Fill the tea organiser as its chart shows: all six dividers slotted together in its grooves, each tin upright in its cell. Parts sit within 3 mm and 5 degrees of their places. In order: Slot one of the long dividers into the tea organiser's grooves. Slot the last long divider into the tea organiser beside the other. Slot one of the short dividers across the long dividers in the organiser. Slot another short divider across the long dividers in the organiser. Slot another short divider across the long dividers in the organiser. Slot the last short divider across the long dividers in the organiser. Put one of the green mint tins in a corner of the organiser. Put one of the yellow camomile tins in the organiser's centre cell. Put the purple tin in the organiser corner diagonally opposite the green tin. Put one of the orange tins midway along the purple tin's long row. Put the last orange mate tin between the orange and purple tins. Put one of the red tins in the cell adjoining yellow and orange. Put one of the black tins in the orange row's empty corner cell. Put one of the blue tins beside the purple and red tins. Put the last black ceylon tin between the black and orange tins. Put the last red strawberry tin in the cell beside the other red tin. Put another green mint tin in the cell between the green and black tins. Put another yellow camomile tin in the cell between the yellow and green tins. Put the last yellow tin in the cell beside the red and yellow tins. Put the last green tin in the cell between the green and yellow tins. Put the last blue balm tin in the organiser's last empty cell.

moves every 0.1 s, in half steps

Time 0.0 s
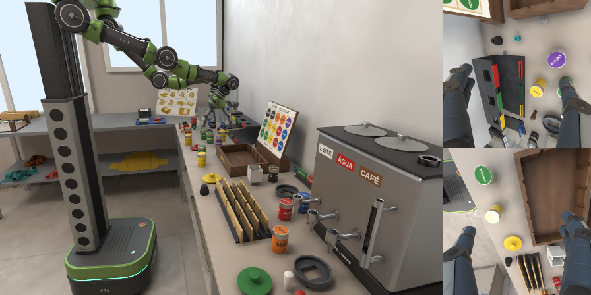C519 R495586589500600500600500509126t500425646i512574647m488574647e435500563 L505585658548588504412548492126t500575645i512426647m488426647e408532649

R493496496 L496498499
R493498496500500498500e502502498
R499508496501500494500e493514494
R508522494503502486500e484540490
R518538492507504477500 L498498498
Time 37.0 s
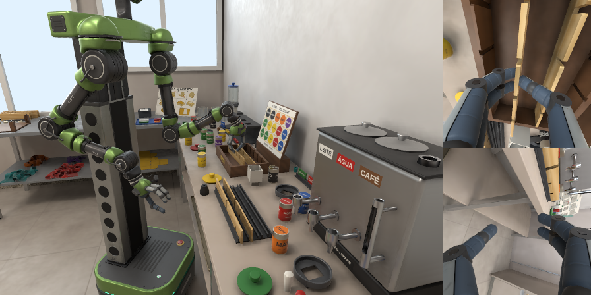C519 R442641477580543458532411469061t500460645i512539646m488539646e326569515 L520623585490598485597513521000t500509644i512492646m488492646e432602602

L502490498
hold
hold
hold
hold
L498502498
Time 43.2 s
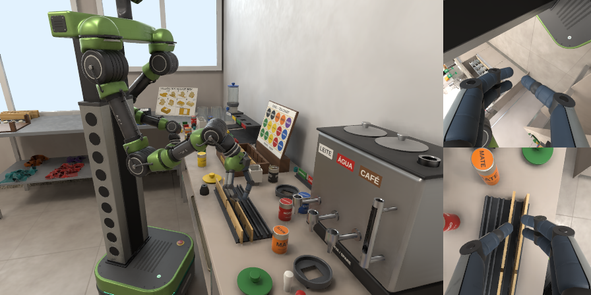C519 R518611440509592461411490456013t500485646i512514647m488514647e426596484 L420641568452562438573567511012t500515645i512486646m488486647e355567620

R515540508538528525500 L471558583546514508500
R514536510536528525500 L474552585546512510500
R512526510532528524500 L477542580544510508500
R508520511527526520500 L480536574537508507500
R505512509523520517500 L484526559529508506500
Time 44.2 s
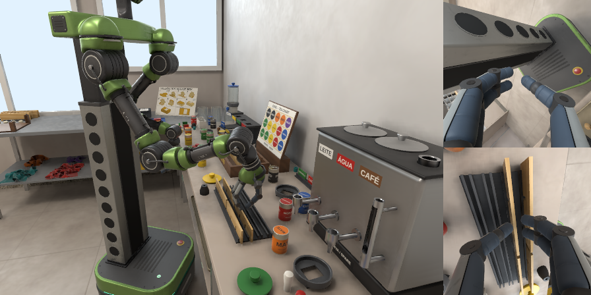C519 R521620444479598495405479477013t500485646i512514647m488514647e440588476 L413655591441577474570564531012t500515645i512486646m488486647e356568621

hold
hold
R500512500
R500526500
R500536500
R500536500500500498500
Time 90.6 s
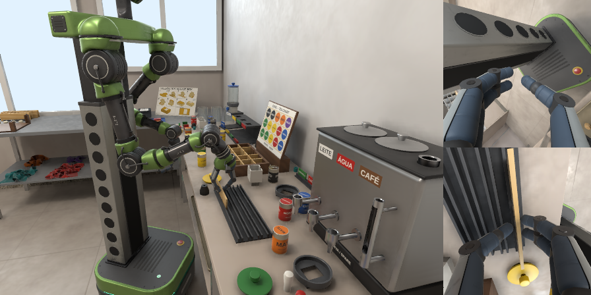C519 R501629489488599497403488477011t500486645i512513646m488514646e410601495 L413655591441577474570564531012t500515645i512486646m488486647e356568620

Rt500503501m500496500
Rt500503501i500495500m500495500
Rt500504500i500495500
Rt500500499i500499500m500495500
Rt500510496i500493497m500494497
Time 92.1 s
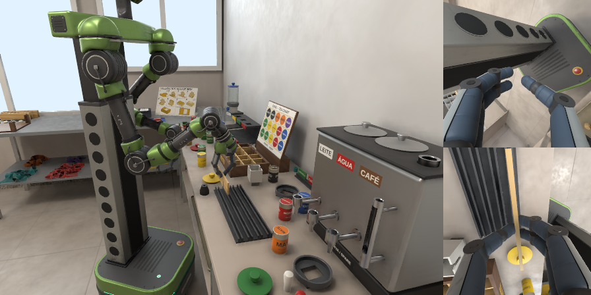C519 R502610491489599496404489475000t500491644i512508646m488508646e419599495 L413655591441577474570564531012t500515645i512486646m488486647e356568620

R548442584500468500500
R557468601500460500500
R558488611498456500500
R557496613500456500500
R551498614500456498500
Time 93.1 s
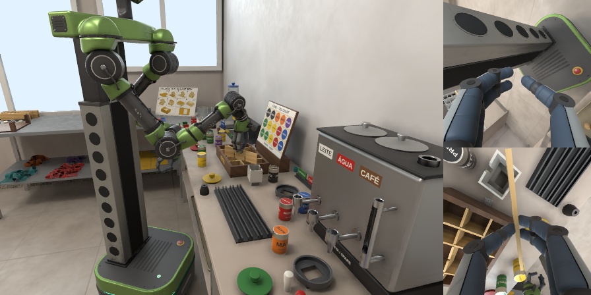C519 R524602536494599489437487423000t500491644i512508646m488508646e444587510 L413655591441576474570564531012t500515645i512486646m488486647e356568620

R521498606502456498500
R517498605500454498500
R513498603500454498500
R509498602500454498500t500522488i500480489
R504498600502456498500
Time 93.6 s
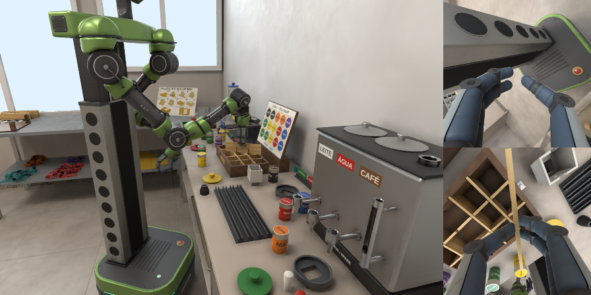C519 R528602559499599487467487406000t500491644i512508646m488508646e450580520 L413655592441576474570564531012t500515645i512486646m488486647e356568620

R500498597502456498500
R496498596502454498500
R492498596502454498500
R488496597502454498500
R483500593502456498500
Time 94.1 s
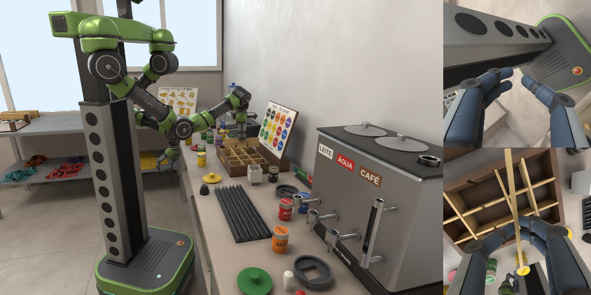C519 R528602581505599488500488401000t500491644i512508646m488508646e454573530 L413655592441576474570564531012t500515645i512486646m488486647e356568620

R481520581502460500500
R483542565502468500500
R490552540500480500500
R493548519
R497530505
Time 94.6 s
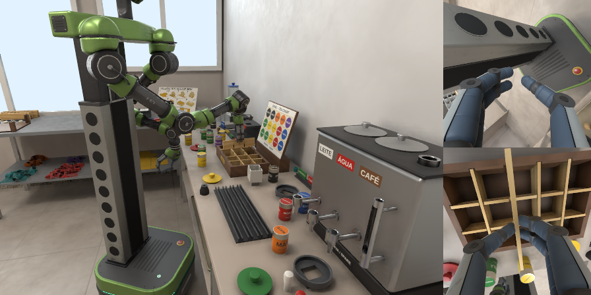C519 R525610594507599489522488403000t500491644i512508646m488508646e455569536 L413655592441576474570564531012t500515645i512486646m488486647e356568620

R498514500502498500500
hold
hold
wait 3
R496498499
hold
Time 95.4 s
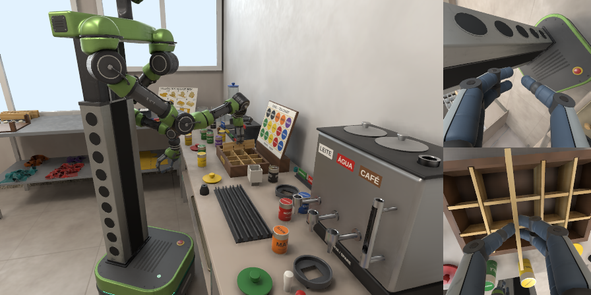C519 R525612594507599490523488403000t500491644i512508646m488508646e454570536 L413655592441576474570564531012t500515645i512486646m488486647e356568620

hold
R498498498
Rt500522489i500480489m500480489
hold
hold
R502500498502502500500
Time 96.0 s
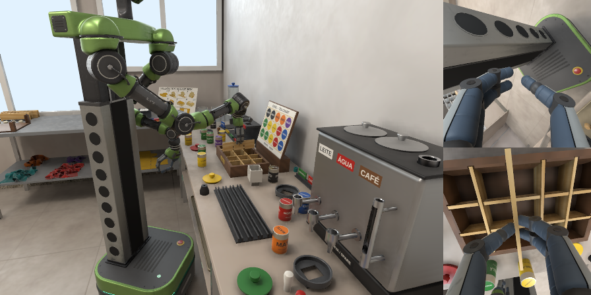C519 R525612594507599490523488403000t500491645i512507646m488508646e454570536 L413655592441576474570564531012t500515645i512486646m488486647e356568620

R504504497
R504508497502502500500
R502508498
R500506498
R498506498
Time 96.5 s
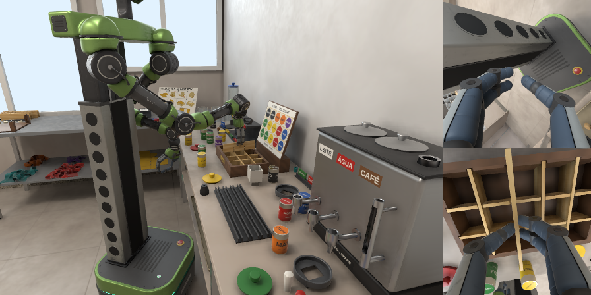C519 R526614594507599491521489403000t500491645i512507646m488508646e454570535 L413655592441576474570564531012t500515645i512486646m488486647e356568620

R496506499
R494506499
R494506499
R496504499
R498504498500500502500
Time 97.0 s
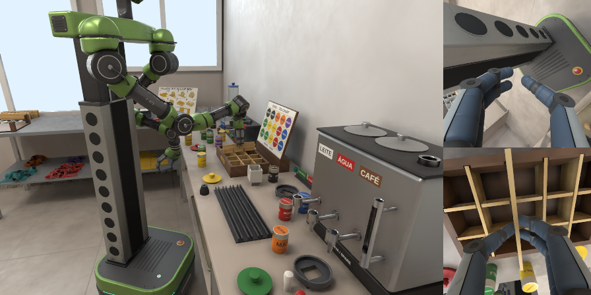C519 R525615594507599491521489403000t500491645i512507646m488508646e454571535 L413655592441576474570564531012t500515645i512486646m488486647e356568620

R500504498
R502506498499500504500
R502508500499500504500
R502510500499500504500
R502512500501500504500
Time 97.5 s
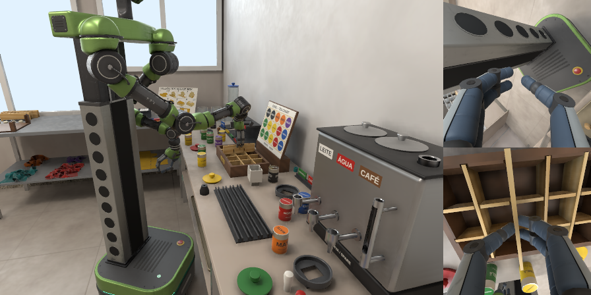C519 R526617594504599490522489403000t500491645i512507646m488508646e455569536 L413655592441576474570564531012t500515645i512486646m488486647e356568620

R500510498
R500510498
R498512498
R498514498
R498512498
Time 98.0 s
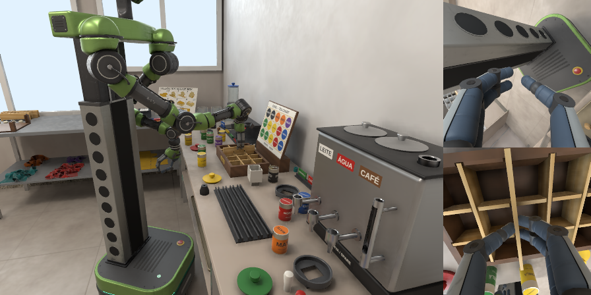C519 R526620594503599490522490403000t500491645i512507646m488508646e456568536 L413655592441576474570564531012t500515645i512486646m488486647e356568620

R498512500
R500512500
R498512498
R498512498
R498512498
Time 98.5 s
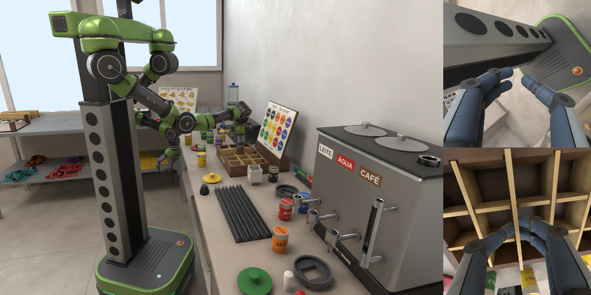C519 R526623594503599490522490403000t500491645i512507646m488508646e456569536 L413655592441576474570564531012t500515645i512486646m488486647e356568620

R498512498
R500512498
R498512498
R498512498
R498512498
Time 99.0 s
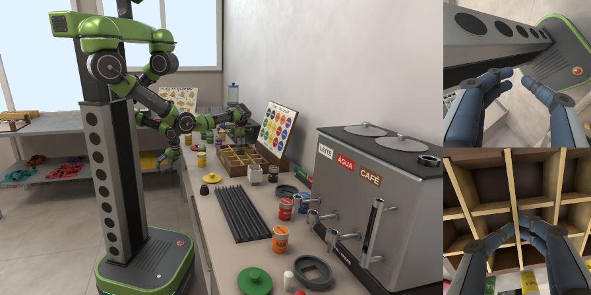C519 R526626594503599490522490403000t500491645i512507646m488508646e456569535 L413655592441576474570564531012t500515645i512486646m488486647e356568620

R498512500
hold
hold
R498502498
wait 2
R500504498t500511495i500489495m500490495 L502494488494498499500t500509500i500491500m500491500
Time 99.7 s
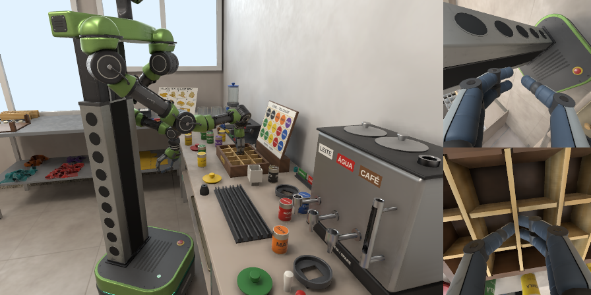C519 R526628594504599490522490403000t500491645i512507646m488508646e456568536 L413655592441576474570564531012t500515645i512486646m488486647e356568620

Rt500500501i500499500m500499500 L506488473488496498500t500518500i500483500m500483500
Rt500498500i500501500m500501500 L512480454477494495500t500523500i500477500m500477500
R498502498t500497500i500502500m500502500 L516472439469494492500
R498498498t500497499i500503499m500503499 L520462426462492491500
R498494498i500503500m500503500 L523456420460490492500
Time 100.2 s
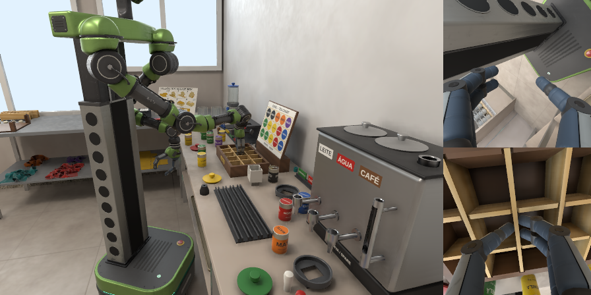C519 R526628594503599490522490403006t500487645i512510646m488510646e456568536 L416650582445573458572566522059t500539645i512463647m488463647e355567620

R498490498i500503500m500503500 L525448420458488492500
R498488498i500503501 L525444420456486492500
R498478498t500499501m500502501 L527436423456486490500
R503468492500502500500 L528432425456486490500
R518458469501508496500i500501500 L528426429456486490500
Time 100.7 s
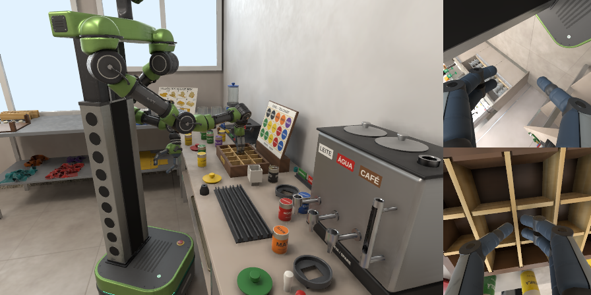C519 R526625594503599490522490403012t500485645i512514647m488514647e456569535 L422638564455559433575566508061t500540645i512462646m488461647e355566621

R536454442503514493500 L531422433454486492500
R551458416505522489500 L533418437454486492500
R560464398504526487500 L538414440456486490500
R563472388504528485500 L543410445458486488500
R560480384504528485500 L549410450462488487500
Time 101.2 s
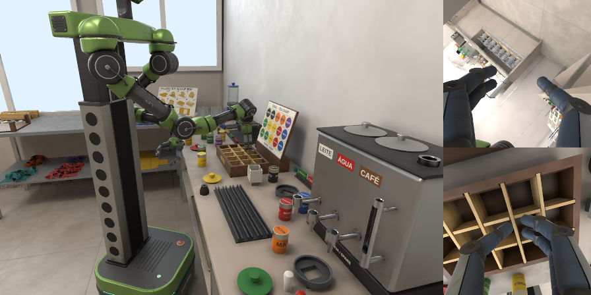C519 R537616577510599492506492400012t500485646i512514647m488514647e456573526 L430619551466536413579561494061t500540645i512461646m488461647e355566621

R556484383504528485500 L559416457467492482500
R551486379502528486500 L564428465475498479500
R547488376502528484500 L567448474488502473500
R540488373502528484500 L568466482500506472500
R534488372502528484500 L569488490512506472500
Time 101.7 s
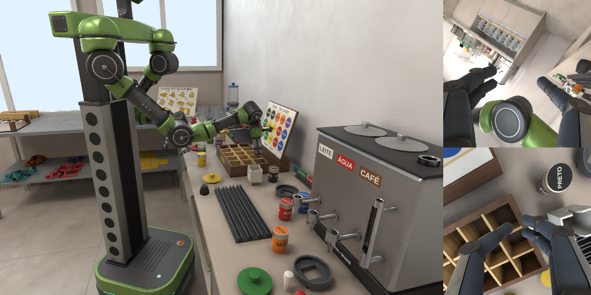C519 R549614551519598492484495401012t500485646i512514647m488514647e455578514 L445605544472527408588546487061t500540645i512461646m488461647e362574620

R528486371501528482500 L570502498518508471500
R522484370501530480500 L574514508526506472500
R516484368501530480500 L577520513533506473500
R508480370501530478500 L580522521537504475500
R502478370499530476500 L585522526539502474500
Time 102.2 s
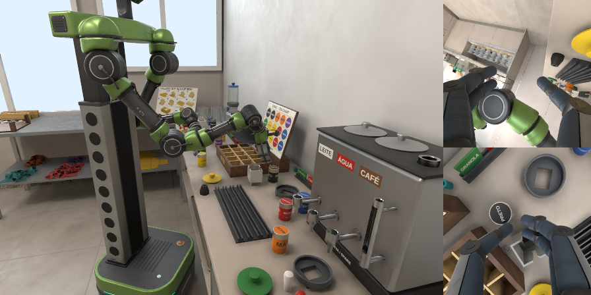C519 R555610522531594488462501407012t500485646i512514647m488514647e449585503 L462608545475550417595530489061t500540645i512461646m488461647e376586616

R490472374498530472500 L589518532541498476500
R481466381497530468500 L594512537541494476500
R469460393497528466500 L597504543543492476500
R460454407495528464500 L602496546543490478500
R452448420495526462500 L604490552543486478500
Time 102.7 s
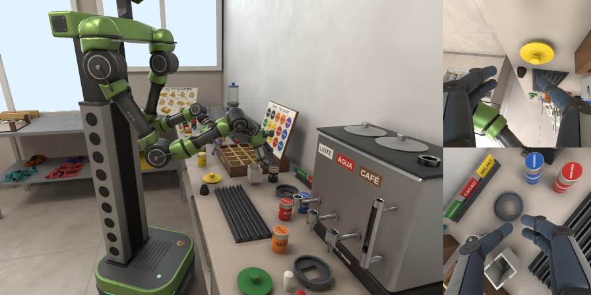C519 R551603497548585478444511418012t500485646i512514647m488514647e435593496 L483611554489576436599514499061t500540645i512461646m488461647e393596611

R448444435495522464500 L600486552540484480500
R460458457496514474500 L570488538528488486500
hold
R493492493
R498498498
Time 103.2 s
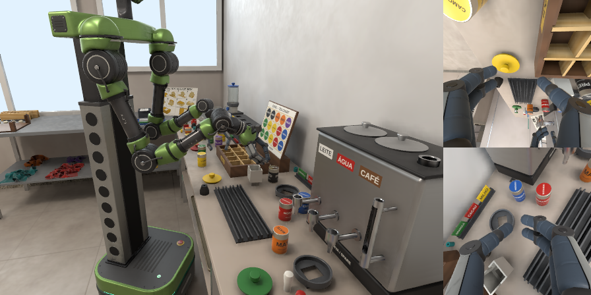C519 R544595488559575471439519423012t500485646i512514647m488514647e424597495 L497610562500587451600504508061t500540645i512461646m488461647e405599608

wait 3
R498500502
R498502502
hold
L496500501
hold
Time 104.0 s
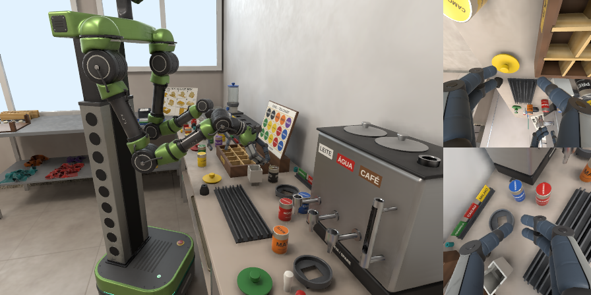C519 R544596488559575471439519423012t500485646i512514647m488514647e424597495 L497610562500587451600504508061t500540645i512461646m488461647e405599608

hold
L498498500
R486484490499504492500 L518494512508496497500
R464460471497512480500 L553484533521488493500
R439438454495518468500 L586476550533480491500
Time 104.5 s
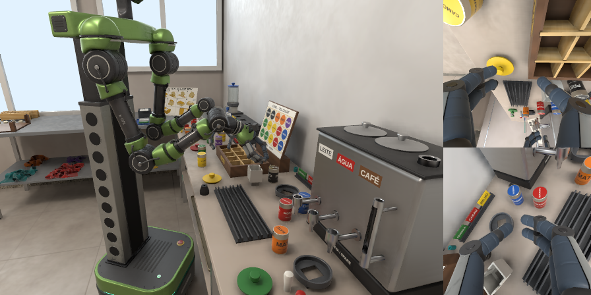C519 R541592485563571468437522426012t500485646i512514647m488514647e422598495 L502609565504590457599501512061t500540645i512461646m488461647e408600608

R424424446495520462500 L602472562539476492500
R416418447493520463500 L602472564540474496500
R412418450493520465500 L598474563541472502500
R402430453492520469500 L591482556540474508500
R393450455491518477500 L579490547536478513500
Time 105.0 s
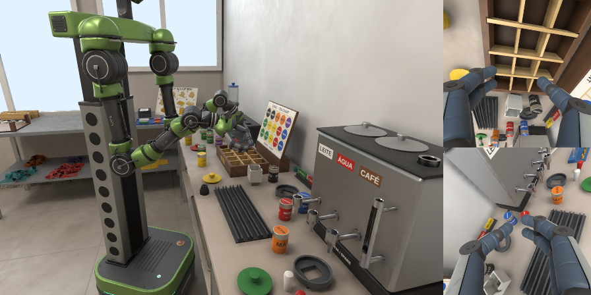C519 R523575474573551455434536434012t500485646i512514647m488514647e402602496 L524604579509599487595496530061t500540645i512461646m488461647e433602600

R385482458490518487500 L562498536531484516500
R384518464490516499500 L544502524522488515500
R387550472492514511500 L526504512514492512500
R394570479493512519500 L511502507
R401582484493510525500
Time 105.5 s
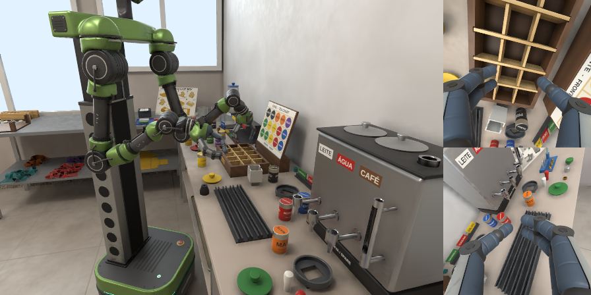C519 R499582467566550444427529439012t500485646i512514647m488514647e376600500 L532605583500600500593500537061t500540645i512461646m488461647e448599596

R405588487494508527500
R408592489494508531500
R408594493496506531500
R409594497497506533500
R407592499499504533500
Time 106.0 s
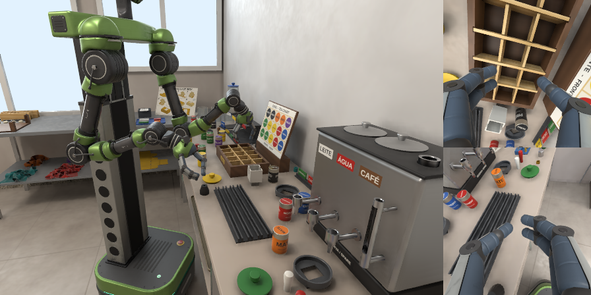C519 R478603465551562440419509442012t500485646i512514647m488514647e356593504 L532605583500600500593500537061t500540645i512461646m488461647e448599596

R405592499499504535500
R403590502499504535500
R402588504499502535500
R400584504499502535500
R398580507499502535500
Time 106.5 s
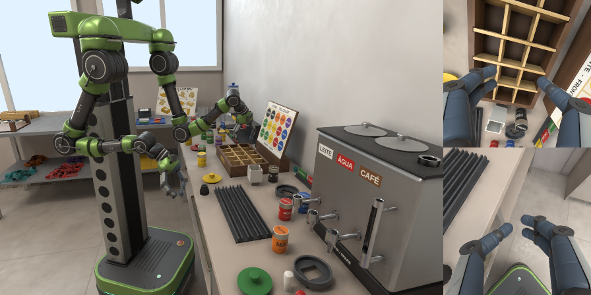C519 R457622465532572438419487443012t500485646i512514647m488514647e342584509 L532605583500600500593500537061t500540645i512461646m488461647e448599596

R396578509499502535500
R394574509501502534500
R392574509501502532500
R391572512501502532500
R391572514501502532500
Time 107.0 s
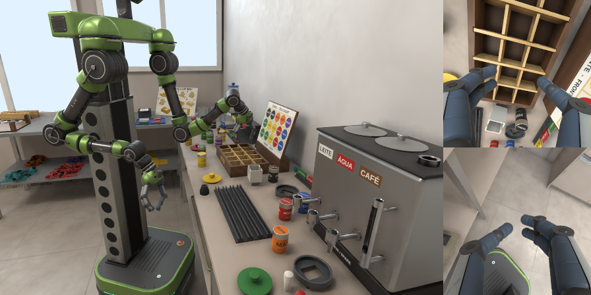C519 R433639467513577438424467444012t500485646i512514647m488514647e331575512 L532605583500600500593500537061t500540645i512461646m488461647e448599596

R393568513501502532500
R399564512500502530500
R413554510499500524500
R433542510501500520500
R456528506500500512500
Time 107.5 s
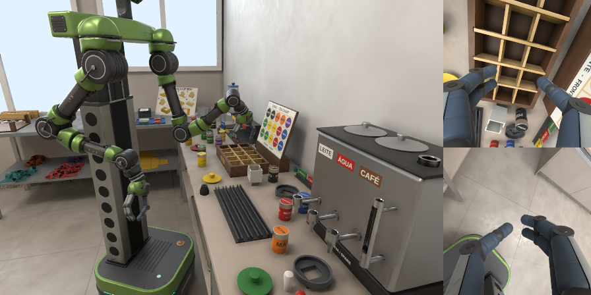C519 R414651470497578438431453444012t500485646i512514647m488514647e325568512 L532605583500600500593500537061t500540645i512461646m488461647e448599596

R478514503
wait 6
L500500502
hold
hold
L500498500
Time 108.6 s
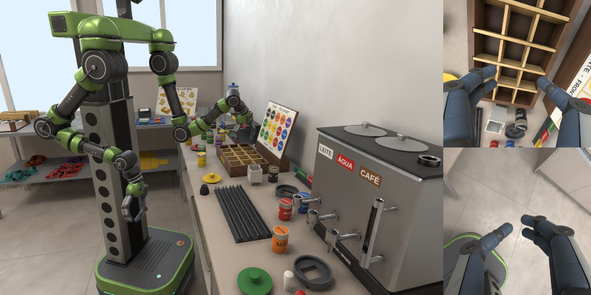C519 R412652470496578438432452445012t500485646i512514647m488514647e324568511 L532605583500600500593500537061t500540645i512461646m488461647e448599596

hold
hold
B500499503
B499494511
B499487522
B498479533
